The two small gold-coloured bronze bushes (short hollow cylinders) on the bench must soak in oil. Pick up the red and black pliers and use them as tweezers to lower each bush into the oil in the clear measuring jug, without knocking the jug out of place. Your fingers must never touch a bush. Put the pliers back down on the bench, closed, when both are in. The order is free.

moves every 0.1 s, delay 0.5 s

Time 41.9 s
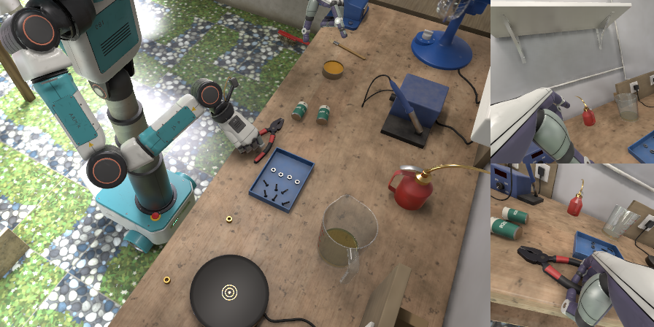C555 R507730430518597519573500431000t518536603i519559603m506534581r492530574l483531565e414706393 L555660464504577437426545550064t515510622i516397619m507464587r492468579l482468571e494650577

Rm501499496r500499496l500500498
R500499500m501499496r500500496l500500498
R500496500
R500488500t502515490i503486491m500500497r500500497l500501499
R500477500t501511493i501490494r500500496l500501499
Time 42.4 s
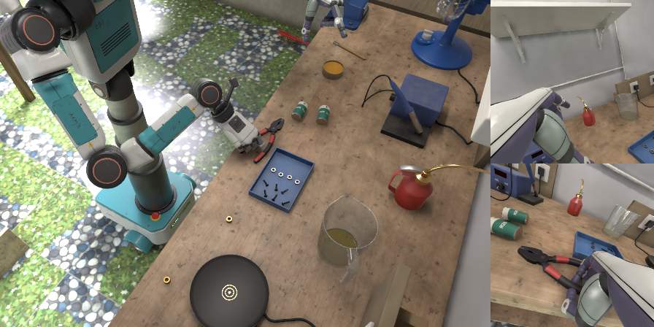C555 R507729430518597519573500431000t518536604i519559604m506532575r492529569l484530559e414706393 L555660464504577437426545550064t515510622i516397619m507464587r492468579l482468571e494650577

R500469500i502489494
R499463500500500500500t502513492i503487492m500501499
R498462500499502503500t502515491i504485490l501500501e521486498 L499499501
R496466499498504507500t502516489i504483487r500501499
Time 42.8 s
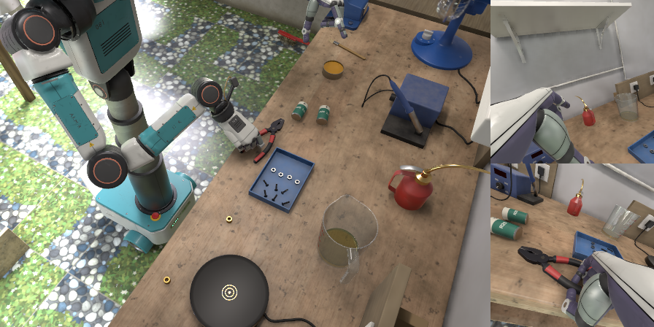C555 R507728430518597519572500431000t517536604i519559604m507532571r492528566l483530557e415706393 L555660464504577437426545550064t515510622i516397619m507464587r492468579l482468571e494650577

R496474496497505509500t501517489i504482487
R497481497497504508500
R499483503497502507500e525464483
R497485501497504508500e529431459
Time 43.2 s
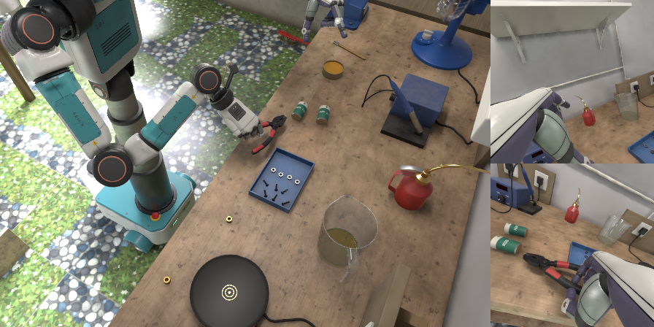C555 R506713430516597518572501430000t518536604i518560605m507532569r492528564l483531556e422702392 L554660465504577437426545550064t515510622i516397619m507464587r492468579l482468571e494650577

R493484493495508511500e529420462
R491479492495509514500e527421478
R492475495495508515500e525425492 L499499502
R493475496495508514500e520431500 L499499502
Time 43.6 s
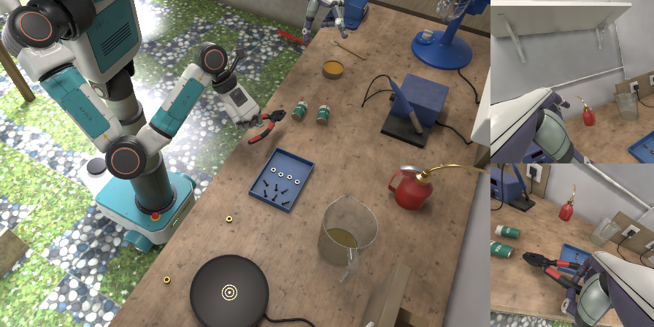C555 R505704430505599513567507426000t518536604i519560605m507532570r492529564l483531556e432692390 L555660464504577437426545550064t515510622i516397619m507464587r492468579l482468571e494650576

R490479491495509513500e510444499
R487482484496508510500e501456496
R481489476498506506500e489463487
R475494468500505503500e476464477 Le500499500
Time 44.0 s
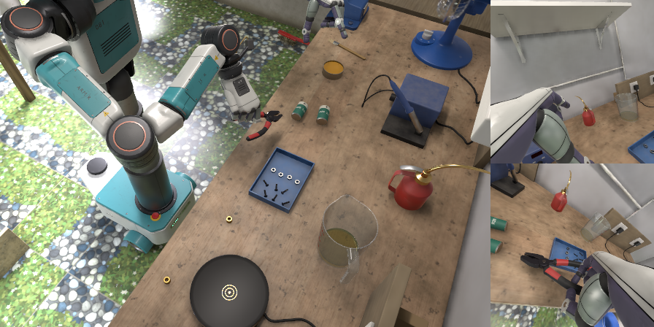C555 R502697427489599507558512419000t518536604i519559605m507532570r492529564l483531556e442666380 L555660464504577437426545550064t515510622i516397619m507464587r492468579l482468571e494650577

R471497463500505501500e468464474
R470498462500505500500e466467476 L498499500
R472499462500505500500e464467479
R473499463500504500500e463473481
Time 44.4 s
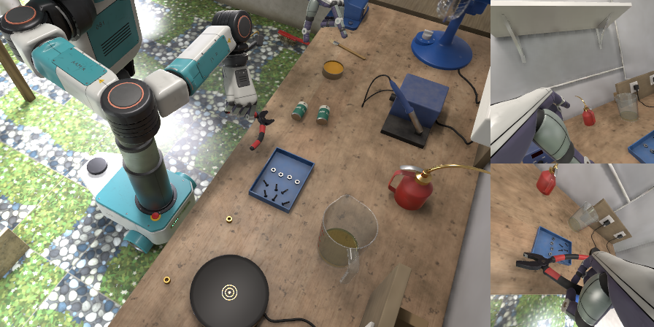C555 R495689420472596502544515412000t518536604i519559605m507532570r492529564l483531556e445637377 L555660465504577437426545550064t515510622i516397619m507464587r492468579l482468571e494650577

R472499463500504500500e462489480
R472498462500505499500e459498479
R471498461499505499500
R471499462499505500500
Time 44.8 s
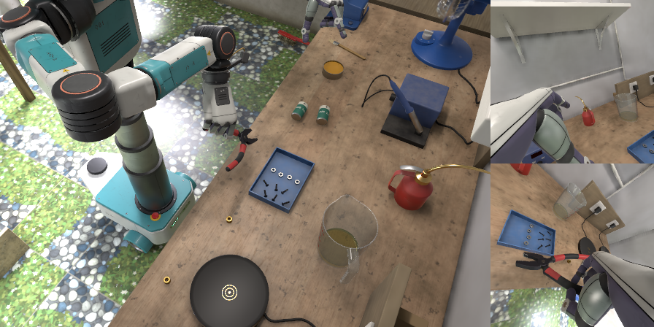C555 R482689403471596505537516408000t518536604i519559605m507532570r492529564l483531556e430622366 L555660464504577437426545550064t515510622i516397619m507464587r492468579l482468571e494650577

R472500463499504500500
R471500463499504499500
R471502464498504497500e453507490
R472504466496503495500e453507493
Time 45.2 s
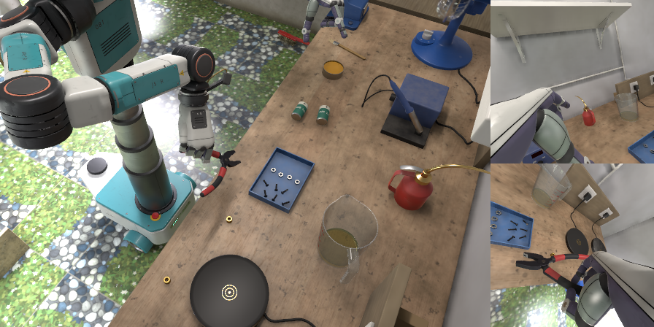C555 R470689386472596507530516406000t518536604i519559605m507532570r492529564l483531556e412619357 L555660464504577437426545550064t515510622i516397619m507464587r492468579l482468571e494650577

R473505467496502495500e455512496
R473505467496502495500e451519497
R472505467496502494500 L499499501
R472505466496502494500
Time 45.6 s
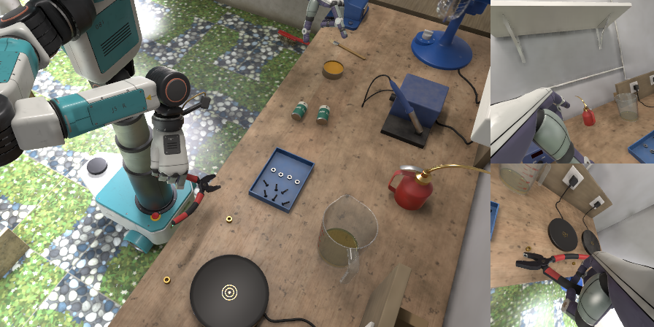C555 R457690370474596508524515404000t518536604i519559605m507532570r492529564l483531556e392623351 L555660464504577437426545550064t515510622i516397619m507464587r492468579l482468571e494650577

R473506466496502494500 L500500499
R473506466495502494500 L500499499
R472505466495502494500
R473505466496502494500
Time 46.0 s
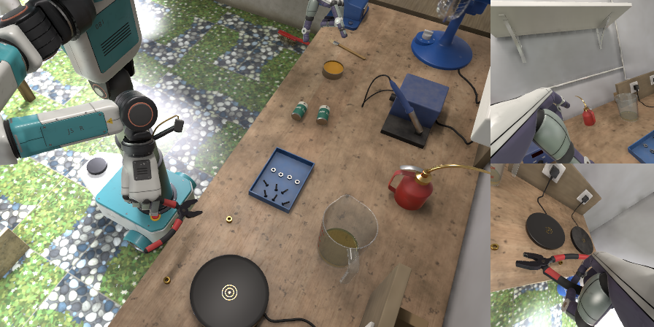C555 R445692355483598504523507403000t518536604i519559605m507532570r492529564l483531556e371630350 L554660465504577437426545550064t515510622i516397619m507464587r492468579l482468571e494650577

R473506467496502494500
R473506468496502494500e466516519
R477508472495501495500e473515516 L499500502
R483513478495501496500
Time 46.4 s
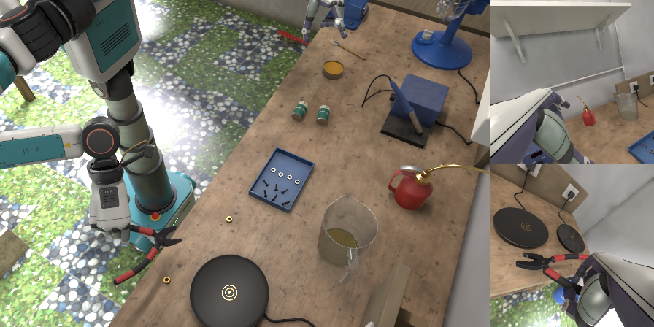C555 R434696339491600498520500402000t518536604i519559605m507532570r492529564l483531556e351638355 L555660464504577437426545550064t515510622i516397619m507464587r492468579l482468571e494650576

R489520487495500497500
R496525495494499498500
R499527499494499499500
R500528501494499500500 L500500500
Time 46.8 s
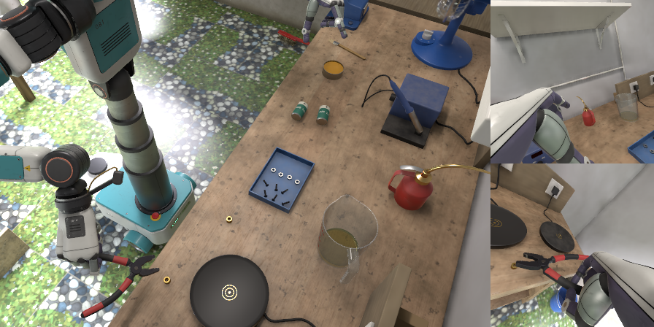C555 R423699324499600493517493402000t518536604i519559605m507532570r492529564l483531556e336644362 L554660464504577437426545550064t515510622i516397619m507464587r492468579l482468571e494650577

R500525502495499500500e511494492
R499521502e511494493 L499499501
R500518501498500499500
R502515500
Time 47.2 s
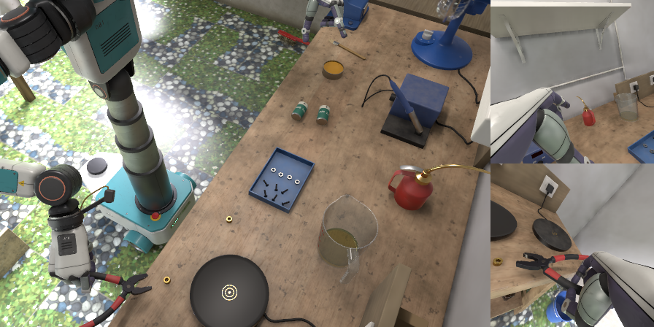C555 R420710320501599485518485403000t518536604i519559605m507533570r492529564l483531556e335645363 L555660464504577437426545550064t515510622i516397619m507464587r492468579l482468571e494650577

R502511501
R501508501
R499505500
hold
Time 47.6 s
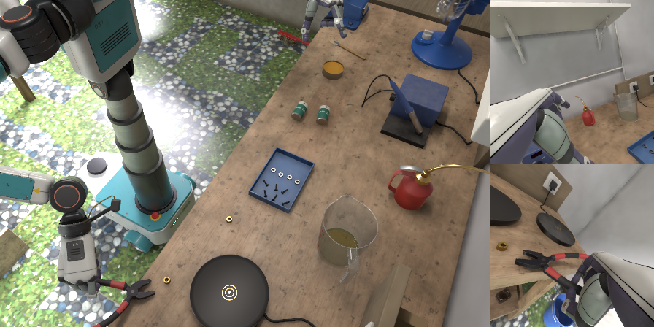C555 R420721320502598480518480404000t518536604i519559605m507533570r492529564l483531556e339643360 L554660464504577437426545550064t515510622i516397619m507464587r492468579l482468571e494650577

hold
hold
R501497503500501500500
R503496505499502500500
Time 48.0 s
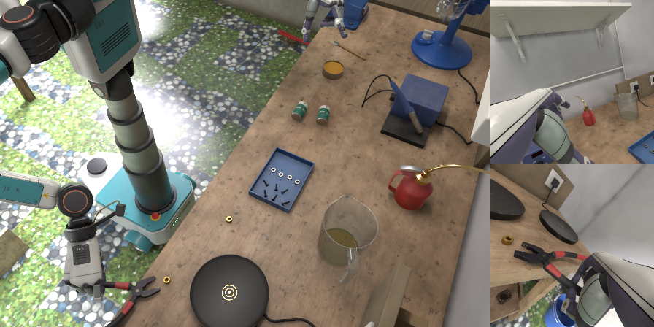C555 R420725320502598480518480404000t518537604i519559605m507533570r492529564l483531556e342643359 L555660464504577437426545550064t515510622i516397619m507464587r492468579l482468571e494650577

R505496505499503500500
R507497505
R508498505
R508499504
R507499503
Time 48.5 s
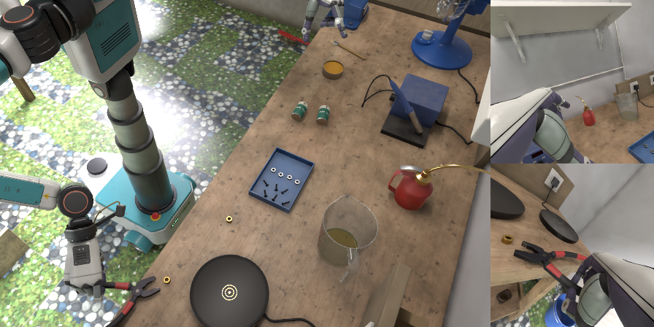C555 R421725321502598480517480404000t518537604i519559605m507533570r492529564l483531556e343643358 L555660464504577437426545550064t515510622i516397619m507464587r492468579l482468571e494650577

R505499502
R502499502
hold
R499498501 L499499501
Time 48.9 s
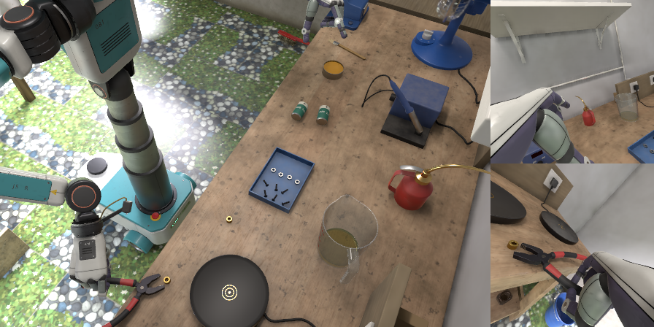C555 R424724323501598479515479403000t518537604i519559605m507533570r492529564l483531556e347643357 L555660464504577437426545550064t515510622i516397619m507464587r492468579l482468571e494650577

hold
hold
hold
R500499500498501501500
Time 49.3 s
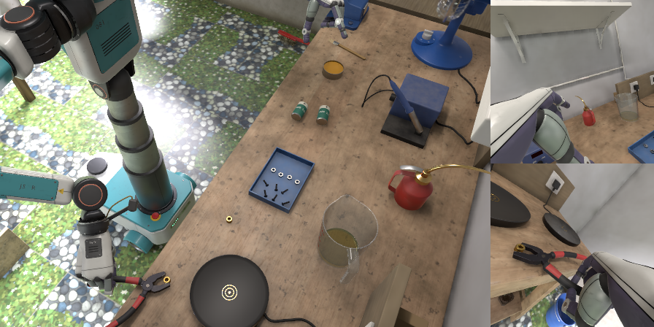C555 R426724324501598479515479403000t518537604i519559605m507533570r492529564l483531556e348643356 L555660464504577437426545550064t515510622i516397619m507464587r492468579l482468571e494650577

R500499501496501503500
R501500501495500504500
R502500502494500505500
R502500502493500505500
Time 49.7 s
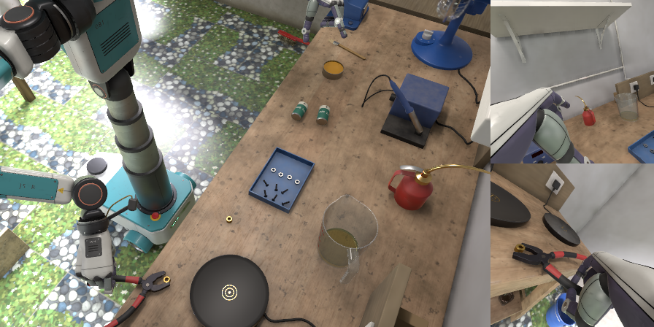C555 R426724324501598479515479403000t518537604i519559605m507533570r492529564l483531556e348643356 L555661464504577437426545550064t515510622i516397619m507464587r492468579l482468571e494650577

R502500502493500504500
R501500503494500503500
R500500503496500502500e505505499
R499500502496499501500
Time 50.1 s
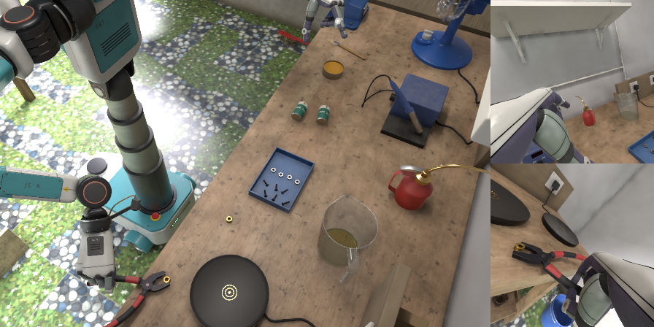C555 R426724324497596474515474404000t518537604i519559605m507533570r492529564l483531556e353643354 L555660464504577437426545550064t515510622i516397619m507464587r492468579l482468571e494650577

R499500502496499501500 L500499500
R499499503497499501500
R499500503497499500500
R499500503497498500500
